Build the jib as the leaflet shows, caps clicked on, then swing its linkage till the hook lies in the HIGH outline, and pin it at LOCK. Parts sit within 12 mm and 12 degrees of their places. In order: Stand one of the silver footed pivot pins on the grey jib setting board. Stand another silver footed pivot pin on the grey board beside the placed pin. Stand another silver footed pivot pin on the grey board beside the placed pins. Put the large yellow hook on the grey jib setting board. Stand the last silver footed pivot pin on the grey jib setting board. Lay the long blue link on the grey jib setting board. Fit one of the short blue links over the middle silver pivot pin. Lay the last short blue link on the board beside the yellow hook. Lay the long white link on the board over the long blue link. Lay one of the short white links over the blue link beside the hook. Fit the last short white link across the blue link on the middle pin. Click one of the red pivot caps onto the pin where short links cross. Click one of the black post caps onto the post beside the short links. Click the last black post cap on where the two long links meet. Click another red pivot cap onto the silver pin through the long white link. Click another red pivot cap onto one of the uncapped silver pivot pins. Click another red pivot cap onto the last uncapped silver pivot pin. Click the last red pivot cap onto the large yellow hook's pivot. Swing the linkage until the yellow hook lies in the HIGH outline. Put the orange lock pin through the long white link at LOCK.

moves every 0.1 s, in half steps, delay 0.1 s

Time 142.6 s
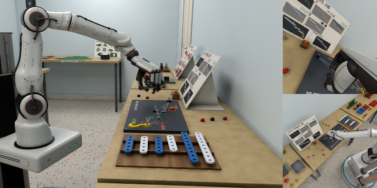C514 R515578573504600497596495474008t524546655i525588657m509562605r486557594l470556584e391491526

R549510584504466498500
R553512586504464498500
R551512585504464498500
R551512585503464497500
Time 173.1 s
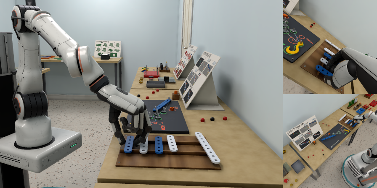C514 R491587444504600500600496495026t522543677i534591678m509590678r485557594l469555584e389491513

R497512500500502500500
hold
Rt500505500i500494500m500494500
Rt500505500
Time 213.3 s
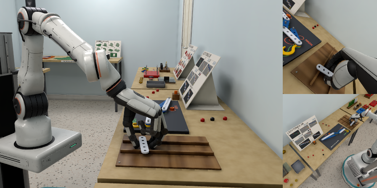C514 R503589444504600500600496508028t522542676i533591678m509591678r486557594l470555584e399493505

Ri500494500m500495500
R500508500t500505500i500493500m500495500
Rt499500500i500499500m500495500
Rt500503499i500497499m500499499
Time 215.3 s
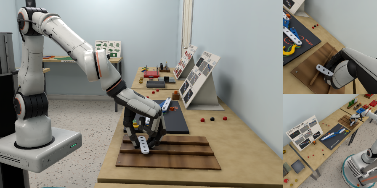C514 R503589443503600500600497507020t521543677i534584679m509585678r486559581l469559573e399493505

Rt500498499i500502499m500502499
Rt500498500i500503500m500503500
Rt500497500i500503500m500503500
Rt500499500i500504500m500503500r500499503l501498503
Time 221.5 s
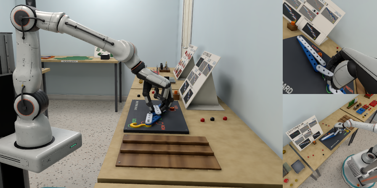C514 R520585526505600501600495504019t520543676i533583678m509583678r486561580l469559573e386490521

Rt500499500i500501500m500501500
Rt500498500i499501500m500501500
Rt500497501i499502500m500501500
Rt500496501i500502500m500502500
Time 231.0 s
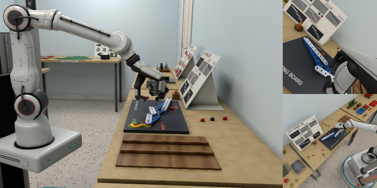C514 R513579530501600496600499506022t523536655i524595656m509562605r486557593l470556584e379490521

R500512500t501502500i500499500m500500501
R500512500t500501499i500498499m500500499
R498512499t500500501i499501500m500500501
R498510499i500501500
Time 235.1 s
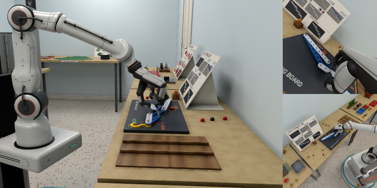C514 R515585529502600496600499505005t525548654i525585657m509563590r486560580l469559573e383490521

R527484484507500495500r500502499
R530492481506498492500
R519498487
hold
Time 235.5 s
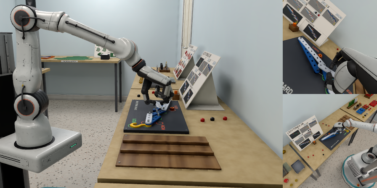C514 R521583526505600500600495506006t525548654i525585657m509564589r486561579l469560572e386490521

R500498500
hold
R498500499501500498500
R493500499504500493500
R493502499504498485500
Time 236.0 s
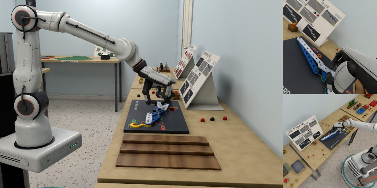C514 R522583526506600501600494506006t525548654i525585657m509564589r486561579l469560572e386490521

R491502498507496482500
R491504498507496482500
R493504496507498482500
R491504498507498482500
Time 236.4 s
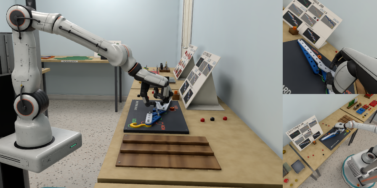C514 R521583526517598505598482508006t525548654i525585657m509564589r486561579l469560572e381490521

R493502496506498484500
R495502496503500490500
hold
hold
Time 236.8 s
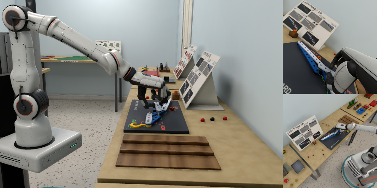C514 R520584526528596508596472508006t525548654i525585657m509564589r486561579l469560572e377490522

hold
hold
R496504499
R494510498
R494512498
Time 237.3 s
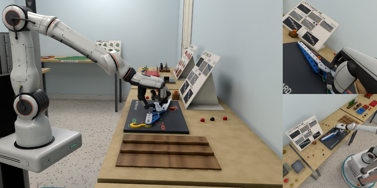C514 R520585526528596509596471508006t525548654i525585657m509564589r486561579l469560572e377490522

R496510499
R497508497t499504500i501492496
R498508499
R498510499
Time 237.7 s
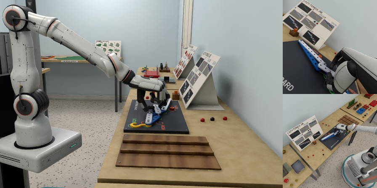C514 R519587526528596509595471508006t525547654i525585657m509564589r486561579l469560572e378490522

R498510499
R498506499
hold
hold
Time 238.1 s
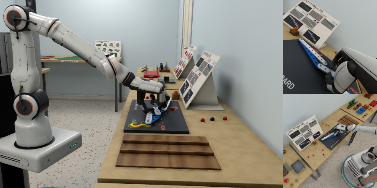C514 R519589526528596509595471508006t525547655i525585657m509564589r486561579l469560572e379490522

Rt500503499i501494497
Rt500501500i501498499
Rt500499500i500501500
Rt500498500
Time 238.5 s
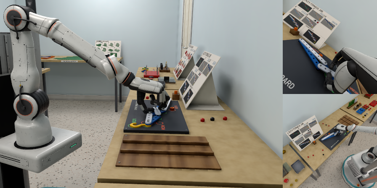C514 R519589526528596508596471508006t525547655i525585657m509564589r486561579l469560572e379490522

Rt500497500i500502499
Rt500496501i500503500
Rt499493501i499507500m500499502r500499502l500499502
Rt499490502i499508500m500499508l500500504
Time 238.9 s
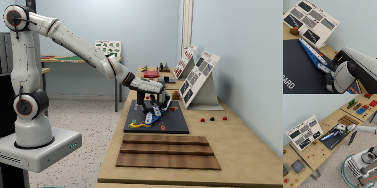C514 R519589526528596509596472508009t525545654i525587657m509564589r486561579l469560572e379490522

Rt498489502i499505499m500497511r500497508l500498505
Rt498491501m500498510r500498505l501497508
Rm500500508r500498509
Rt500502499r500499507l501500504
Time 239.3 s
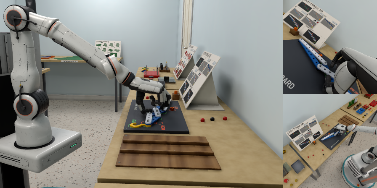C514 R519590526528596509596472508021t524535656i524594656m509561600r486558586l469557578e379490521

Rt501505499m500501503r500499506l501500502
Rl501500502
Rm500500501
Rr500500501l500499502
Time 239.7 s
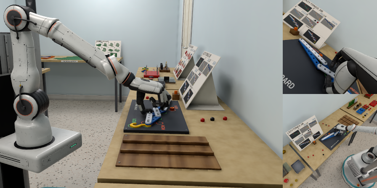C514 R519590526528596509596472508019t524538655i524594656m509562605r486557593l470556583e379490521

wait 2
Rl501500500
R499490504502498501500t500504500i500496500
R499478517t500502499i500498499r500500499l501500499
R496474539499492502500t500504499i501496499m500500496r500500496l500501497
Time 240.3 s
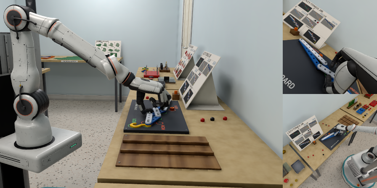C514 R519589526527596509596472508018t524539655i524594656m509562605r486557594l470555585e379490522

R494486563495480503500t500501500i500498500m500500501r499500500l500500501
R494494584493472505500t500499500i500500501m500500501r500500501l500500501
R493498599494468508500t500501500i500498500m499500500r500501500l501500500
R490498604495468506500t500499500i500500501m500500501r500500501l501500500
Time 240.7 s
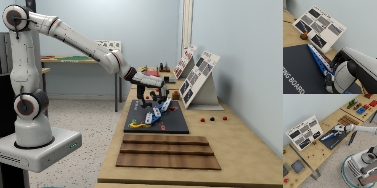C514 R519586539524597509594475521013t524542654i525591656m509561605r486557593l470555584e379490521

R492498606495470506500t500502500i500497499m500500499r500500499l500500499
R490496607496470507500i500501500m500500502r500500501l500500501
R490496607496468507500t500501501l500500501
R492496606496468507500
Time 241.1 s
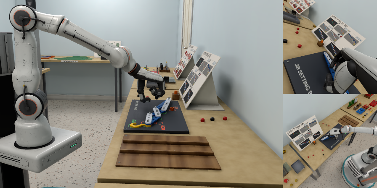C514 R517586562516598508588482544012t524543654i525590656m509561604r486557593l470556584e385490522

R492496609496468507500
R492498609496470507500i500499500
R490498607498470506500
R490498602498470506500
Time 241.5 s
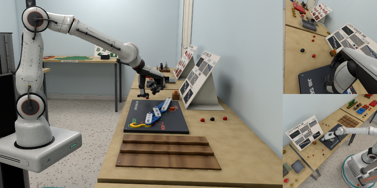C514 R515586585509599506577489563013t524543655i525591656m509561606r486557594l470556585e394491525

R492496593498470506500
R494506569499478504500
R496520541500488503500
R497522519
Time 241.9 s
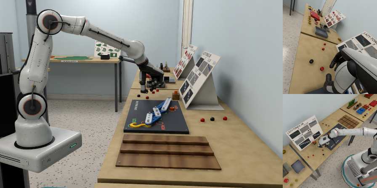C514 R514586604504600503563495578012t524543655i525591656m509561606r486557594l470556585e404493532

R499512507
hold
hold
hold
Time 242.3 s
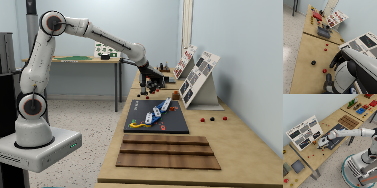C514 R514590607503600503561496579012t524543655i525591656m509561606r486557594l470556585e407494533

R495510509
R493520518
R494524516
R496520507
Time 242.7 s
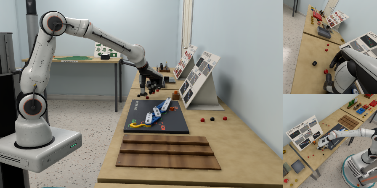C514 R513592609503600504561495579012t524543655i525591656m509561606r486557594l470556585e407495534

R497518503501500498500
R497518500
R498510499
hold
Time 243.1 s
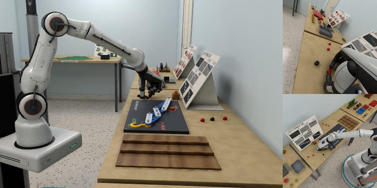C514 R513597610503600504561495579012t524543655i525591656m509561606r486557594l470556585e409495535

Rt500502500i500497500
Rt500504500i500495500
hold
Rt500504500i501495500
Ri501495500
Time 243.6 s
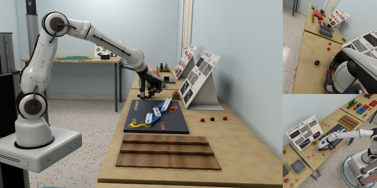C514 R513597610503600504561495579007t524546654i525587657m509561606r486557594l470556585e409495535

Rt500502500i501495500
Rt500498500i499500500
Rt500501499i500498498m500500499r500500499l500500499
Rt501504498i501495497m500500496r500500496l501500496
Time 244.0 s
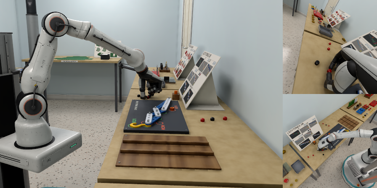C514 R513597610503600504561495579004t524547654i526584657m509561606r486557594l470556585e409495535

R498500499t501507497i501493496m500499495
Ri501494498m500500495r500500496l501501496
Rt501508498i501493498m500500495r500500496l501501496
Rm500500495r500500496
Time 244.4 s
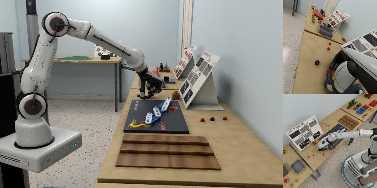C514 R513597610503600504561495579002t525548653i526582655m509561601r486557590l470556581e409495535

Rm500500496r500501496l501501497
Rm500500496r500501496l500501497
R498496499m500500496r500501496l500501497
R498476499m500500496r499501496l500501497
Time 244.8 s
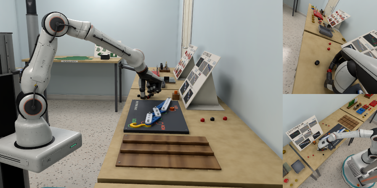C514 R513597610503600504561495579002t525548654i526582656m509561595r486558585l470557576e409495535

R500450494m500501497l500501497
R502430473m500501497r499502498
R501428449500502500500
R503454434500514500500m500502498r500502499l500501499
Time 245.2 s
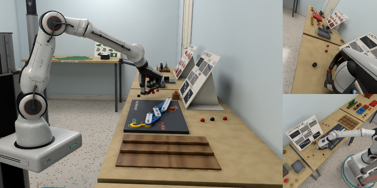C514 R513588608504600504561494579002t525549654i526582657m509562591r486559581l469559573e405494533

R504482430499526502500
R506498413499530502500
R509498397500528500500
R507500390500528500500
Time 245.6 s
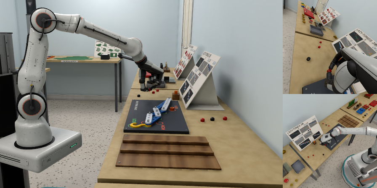C514 R514582592504600504573494568003t525549654i526582657m509564589r486560580l469560572e398492527

R507500390497528500500
R507500390497528500500
R508500389497528500500
R507500390496526502500
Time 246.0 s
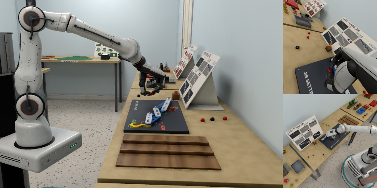C514 R516582569505600504585493551003t525549654i526582657m509564589r486560580l469560572e390490523

R507500390496526502500
R508500391497528500500
R508500389497528500500
R507500393497526500500
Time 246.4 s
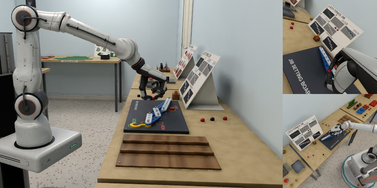C514 R517582548505600503593494536003t525549654i526582657m509564589r486560580l469560572e385490521

R506500400497526500500
R505500417497522500500
R502500442496514499500
R502500467
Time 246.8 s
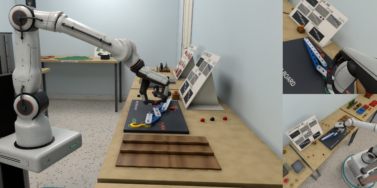C514 R518582527505600503598494517003t525549654i526582657m509564589r486560580l469560572e384490521

R499498492497502500500
R498500499
R498500499
R500500500t501508496i502491495m500500501
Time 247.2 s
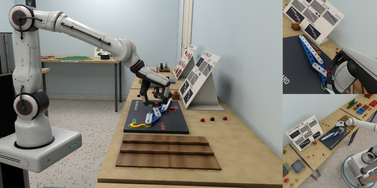C514 R519582521505600501599494512003t525549654i526582657m509564589r486560580l469560572e384490521

R502508510t501512495i502488494
R503518518r499501499
R501520517t501513495i502487494
R501514508
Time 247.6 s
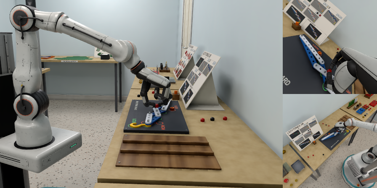C514 R519584523505600501599495512003t525549654i526581656m509564589r486561580l469560572e385490521

R499512502500500500500
R498512499
R498514499
R498516499
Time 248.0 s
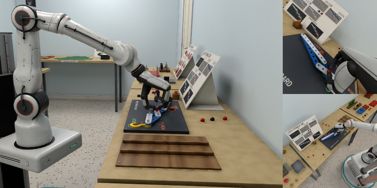C514 R520588524505600501599495512002t524549654i526581656m509564589r485561579l469560572e387490521

R497518500
R497524500
hold
hold
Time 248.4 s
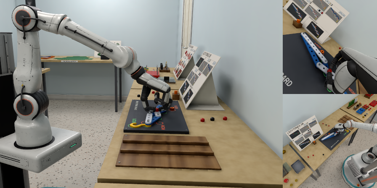C514 R520590524506600501599494512003t524549653i526581656m509564589r485561579l469560572e388490521

R497508500
R497500500t501510497i502491496
R498498499t501503499i501497499
Rt500499500i500500499
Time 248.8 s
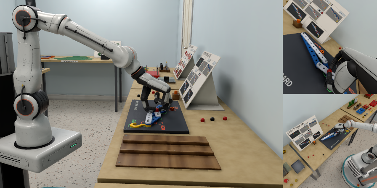C514 R520589524505600501599495512003t524548654i526581656m509564589r485561579l469560572e387490521

Rt500498499i499501499
Rt500498499i500501499
Rt500498500i500502500
Rt500495501i499507500m500499502r500499502l500499502
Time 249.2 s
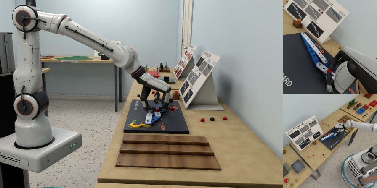C514 R520589524505600501599495512006t524546654i526583655m509564589r485561579l469560572e388490521

Rt500495501i499508501m500499508l501496504
Rt500497501i499506501m500497511r500497508l500498506
Rm500498510r500498506l501499506
Rt500501500m500500508l501499505
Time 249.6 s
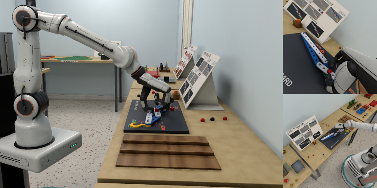C514 R520590524505600501599495512014t524541654i525591656m509562597r485559583l469557576e388490521

Rm500501505r500500503l501500503
Rt500501500i500499500r500500503l501500502
Rl501500502
Rr500500503l500500502
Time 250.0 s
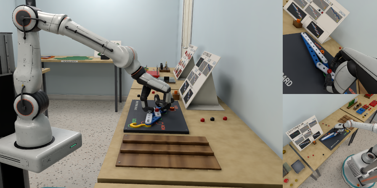C514 R520590524505600501599495512013t524542654i525591657m509562605r485558589l469557581e388490521

R496496502r500500503l500500502
R495484512r500500503l500500502
R492472528500498500500r500499502
R487476555500490500500l501499501
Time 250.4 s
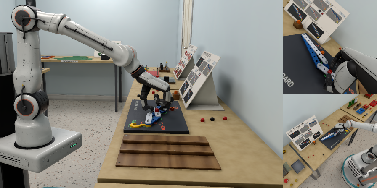C514 R519588526505600501599495513012t524543655i525591657m509562605r486558593l469556584e387490521

R481490578500482500500
R477500596500480500500
R476500600500480500500
R476498603503480500500
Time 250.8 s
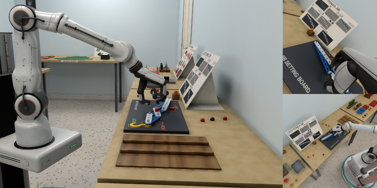C514 R516586541505600500597495523012t524543655i525591657m509562605r486557594l470556584e384490521

R476498603503480500500
R476498603503480500500
R475498604503480500500
R476498603504480501500
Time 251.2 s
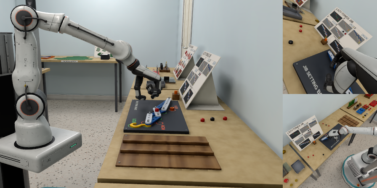C514 R511586564505600501593495537012t524543655i525591657m509562605r486557594l470556584e384490522

R477500601504480501500
R476500603503480500500
R475498604503480500500
R476496606504480501500
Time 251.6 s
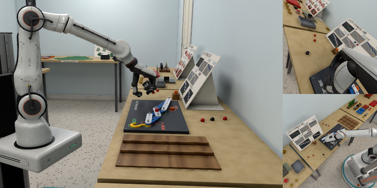C514 R506586589505600501585495552012t524543655i525591657m509562605r486557594l470556584e388490524

R477498601503480503500
R478500594503480500500
R481502584503480500500
R486512556503488500500
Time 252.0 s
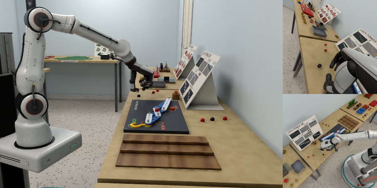C514 R502586610504600502577495564012t524543655i525591657m509562605r486557594l470556584e394491529

R491524532
R497520510
R499506502
R498498499503500500500
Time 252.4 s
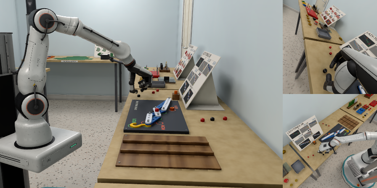C514 R500590617504600503574495567012t524543655i525591657m509562605r486557594l470556584e397492532

hold
hold
R501510508
R501520517
